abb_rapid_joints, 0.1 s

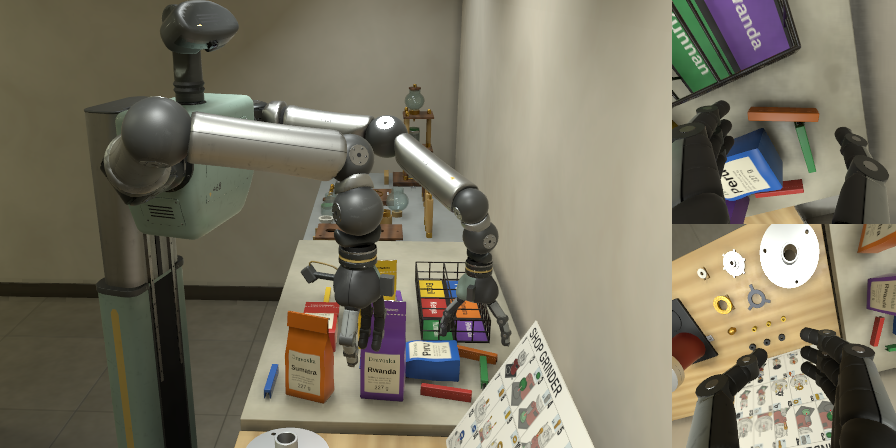R joints 127 49 -131 97 -75 21 43, 542 -357 265, 0 0 -100, 0 100 0, 38, tips 0 -29 145, 23 27 147, 0 27 147, -23 27 147. L joints 91 7 -125 50 -62 21 -53, 669 136 66, 1 1 -100, 98 -20 1, 121, tips 0 70 145, 23 -68 147, 0 -69 147, -23 -68 147. Torso joints 741. Base. Camera 843 -1321 821, -31 89 -32, 95 33 -1
T_ROB_R: MoveAbsJ [126.6,48.5,-130.7,97.4,-75.3,21.5,43.2], vmax, fine, tool0;
T_ROB_R: g_MoveTo 38.0;
T_ROB_R: Set_thumb [0.0,-28.7,145.1];
T_ROB_R: Set_index [23.0,27.0,146.6];
T_ROB_R: Set_middle [0.0,27.0,146.6];
T_ROB_R: Set_ring [-23.0,27.0,146.6];
T_ROB_L: MoveAbsJ [90.7,6.9,-124.6,50.3,-62.3,21.1,-52.7], vmax, fine, tool0;
T_ROB_L: g_MoveTo 121.4;
T_ROB_L: Set_thumb [0.0,70.2,144.7];
T_ROB_L: Set_index [23.0,-68.5,146.7];
T_ROB_L: Set_middle [0.0,-68.9,146.7];
T_ROB_L: Set_ring [-23.0,-68.5,146.7];
Set_torso [741.5];
Set_base [0.0,0.0,0.0];

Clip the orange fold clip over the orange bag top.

T_ROB_R: MoveAbsJ [126.6,48.6,-130.8,97.4,-75.3,21.5,43.2], vmax, fine, tool0;
T_ROB_R: g_MoveTo 38.4;
T_ROB_R: Set_thumb [0.0,-29.0,145.4];
T_ROB_R: Set_index [23.0,27.5,146.8];
T_ROB_R: Set_middle [0.0,27.5,146.8];
T_ROB_R: Set_ring [-23.0,27.5,146.8];
T_ROB_L: MoveAbsJ [94.4,5.3,-127.4,51.9,-62.0,24.4,-62.7], vmax, fine, tool0;
T_ROB_L: g_MoveTo 105.2;
T_ROB_L: Set_thumb [0.0,60.6,144.6];
T_ROB_L: Set_index [23.0,-59.3,146.7];
T_ROB_L: Set_middle [0.0,-59.7,146.7];
T_ROB_L: Set_ring [-23.0,-59.3,146.7];
Set_base [0.1,0.0,0.0];
